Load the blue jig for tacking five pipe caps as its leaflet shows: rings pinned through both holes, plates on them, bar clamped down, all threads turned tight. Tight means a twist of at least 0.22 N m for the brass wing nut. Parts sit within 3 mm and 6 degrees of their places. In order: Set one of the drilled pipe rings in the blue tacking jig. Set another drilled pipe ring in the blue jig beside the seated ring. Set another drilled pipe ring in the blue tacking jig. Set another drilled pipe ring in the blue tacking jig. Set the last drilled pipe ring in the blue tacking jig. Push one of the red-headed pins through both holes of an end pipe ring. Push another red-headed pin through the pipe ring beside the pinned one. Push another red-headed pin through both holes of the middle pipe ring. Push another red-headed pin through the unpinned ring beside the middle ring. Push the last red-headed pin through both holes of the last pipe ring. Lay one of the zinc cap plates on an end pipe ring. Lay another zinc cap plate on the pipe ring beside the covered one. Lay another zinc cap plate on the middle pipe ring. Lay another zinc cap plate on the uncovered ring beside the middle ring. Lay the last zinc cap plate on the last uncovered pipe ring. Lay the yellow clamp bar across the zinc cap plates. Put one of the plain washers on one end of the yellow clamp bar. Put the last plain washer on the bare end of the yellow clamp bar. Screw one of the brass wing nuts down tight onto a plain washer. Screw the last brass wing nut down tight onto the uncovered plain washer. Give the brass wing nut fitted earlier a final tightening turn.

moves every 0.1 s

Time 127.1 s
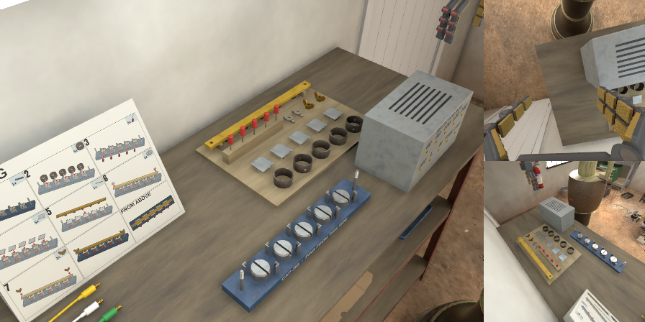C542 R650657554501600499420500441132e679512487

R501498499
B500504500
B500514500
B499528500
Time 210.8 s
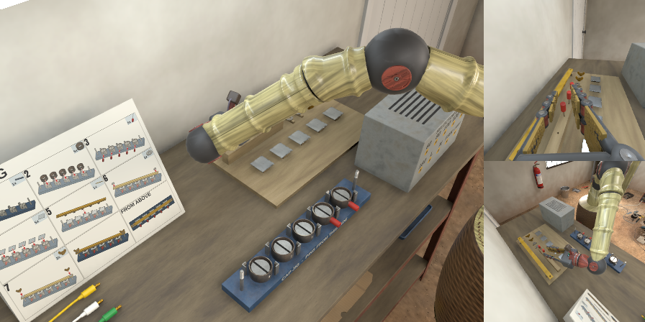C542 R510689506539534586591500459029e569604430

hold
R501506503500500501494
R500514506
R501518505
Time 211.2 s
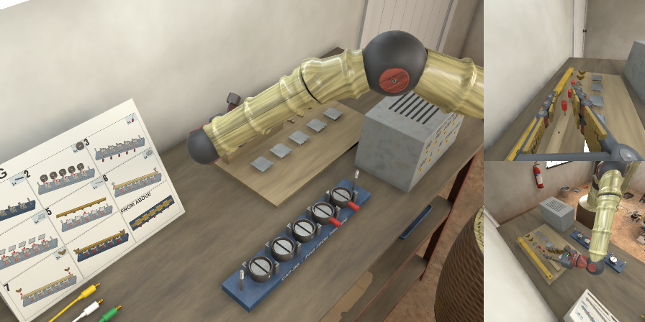C542 R509692507539534586591501459029e568607431

R501516502
R501508500
R502501499
hold
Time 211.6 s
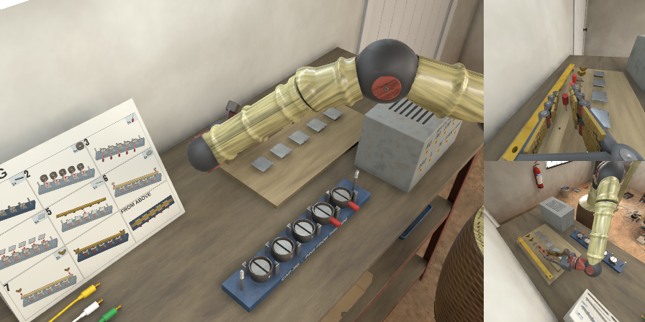C542 R509697508539534586591500459023e566610431

R502498500500499500483
hold
R502499500500500500500
hold
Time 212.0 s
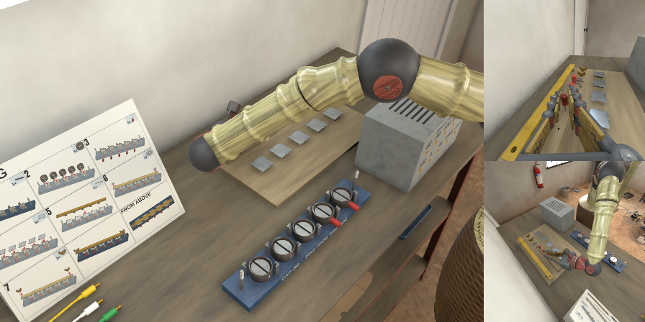C542 R509697508538534586591500459013e566610431

hold
R500498500
hold
hold
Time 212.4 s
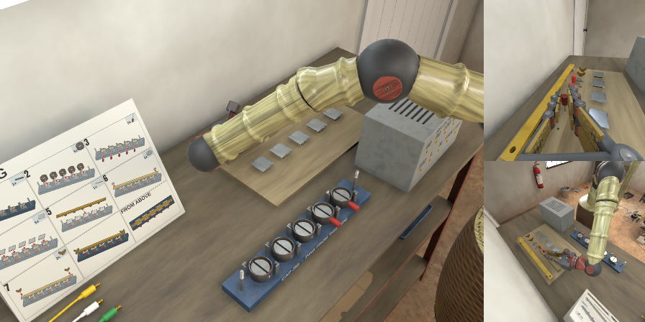C542 R509697508539534586591499459012e566610431

R500489500
R500480500
R500471500
R501469499
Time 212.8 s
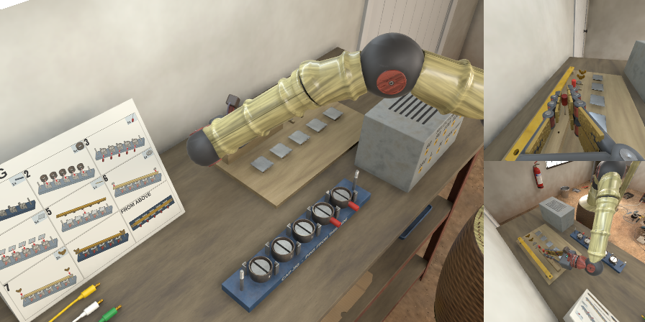C542 R509691508539534586591499459012e568606431

R502468497500501503500
R505472492500503505500
R512481480499508510500
R518491467497514515500
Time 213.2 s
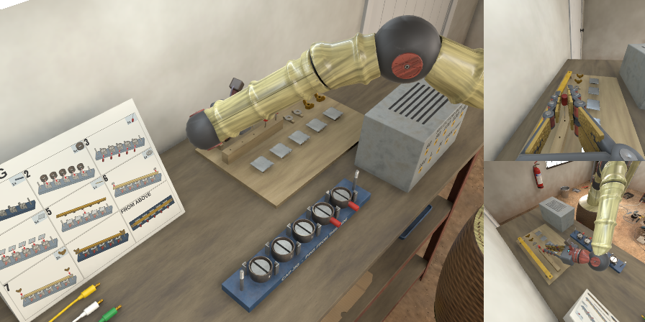C542 R511681504540538583589507454012e572597429

R522499457496517519500
R525505453496519522500
R526508452495520523500
R526508452494521523500
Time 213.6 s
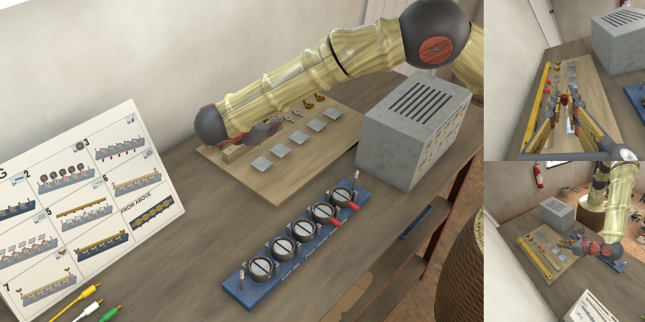C542 R521683485545556570569528433012e579587424

R525507452494521523500
R525508451495521522500
R525508451495520522500
R525508452494520523500
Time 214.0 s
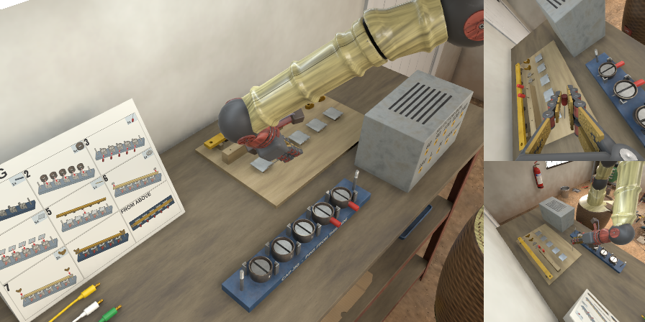C542 R531687464541574553535541416012e590575419

R525507451494520524500
R524507451494520523500
R524507451494520523500e533475489
R524507452495520523500e536476489
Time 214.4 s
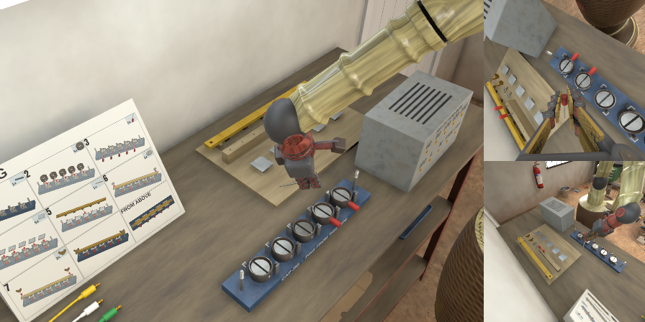C542 R540690447527588539500541409012e606562414

R524507452495520523500e538479489
R525508452494520523500e539483489
R524507452494520523500e540485489
R524508452494520522500e537488489
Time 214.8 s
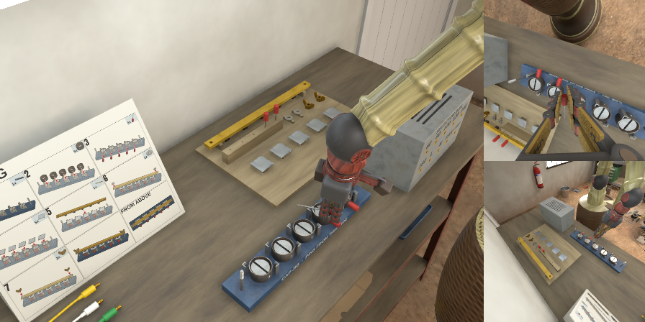C542 R552694424502596527458526413012e625553409

R523511453495519522500
R521514457495517521500
R517522467495513515500
R512528479496508510500
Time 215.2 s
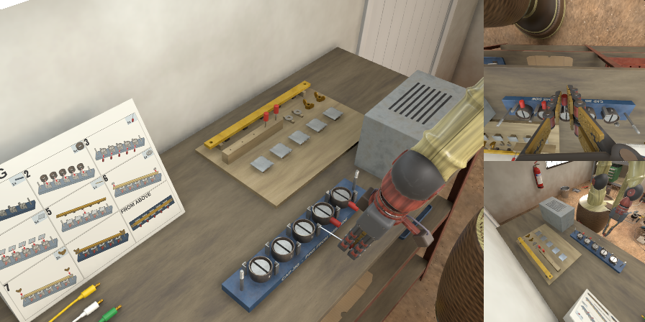C542 R560701406480595524433505426012e636552405

R506528490498504505500
R503522496
R501511499
hold
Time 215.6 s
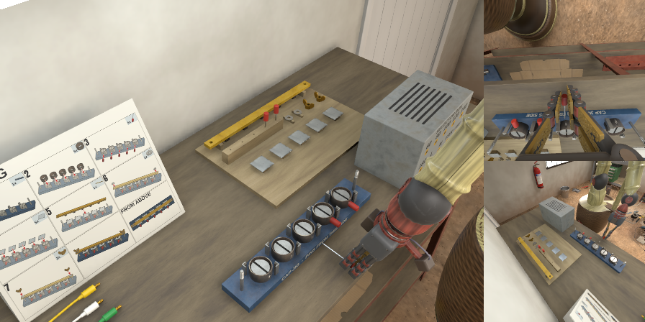C542 R561711404477595523431501428012e632557402

hold
hold
hold
R500498501
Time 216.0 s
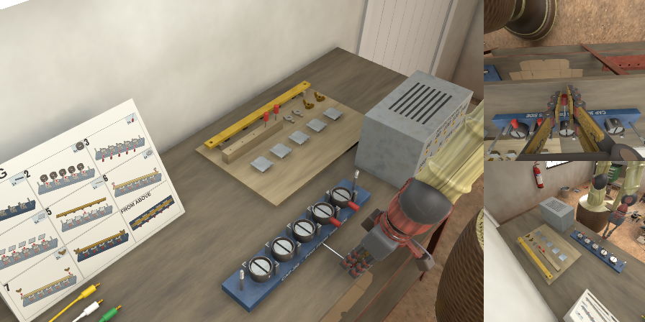C542 R561711404477595523431500428012e632557403

R498497503500499500500
R498496504499498500500
R498496504499498500500
R498496504
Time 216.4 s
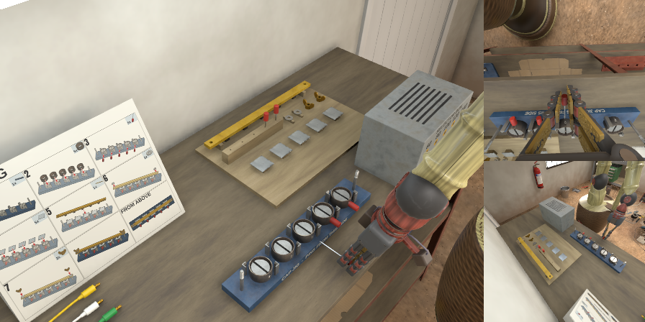C542 R560710405477595521432500427012e632556404

R498497503
R498498503
R498498503
R497498503
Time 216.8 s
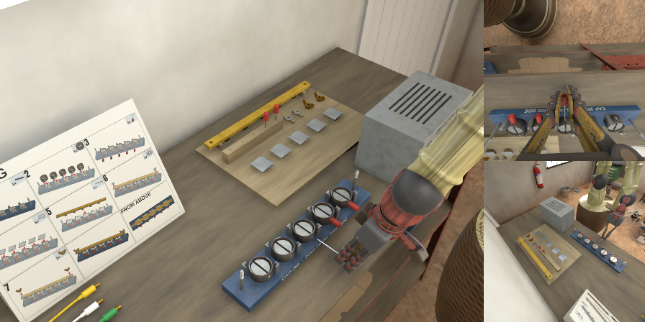C542 R559710407477595521432500426012e631556404

R497499503
R498500504
R498500504
R498499503
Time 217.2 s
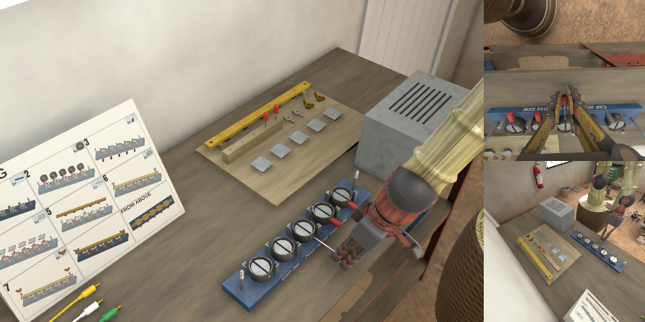C542 R557710408477595521432500426012e630557405

R498499503
R498498503
R497498504
R497498504
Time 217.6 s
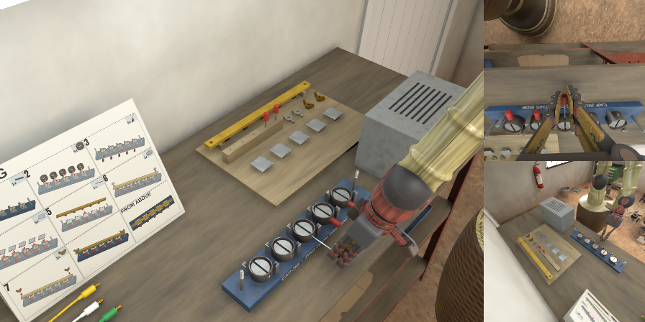C542 R555710410477595521432500426012e629557405

R498499504
R498498504501500500500
R498498504
R497498504
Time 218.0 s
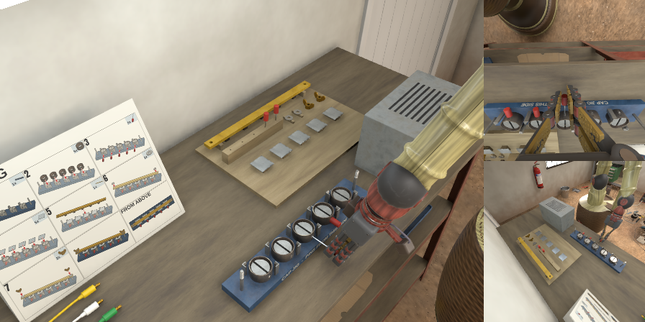C542 R554710412477595521433500426012e628557405

R497498504
R497498504
R497498504
R497498503
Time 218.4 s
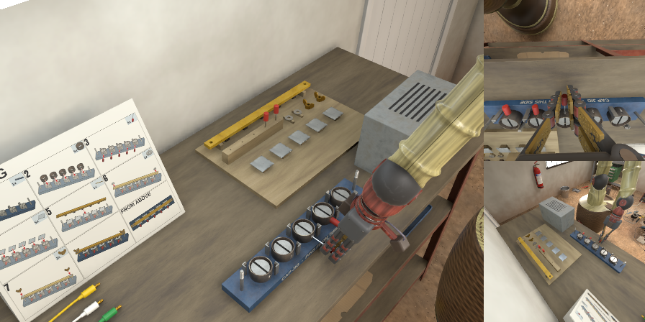C542 R552710413477595521432500426012e626558406

R498498503
R498498504
R497498504
R497498504
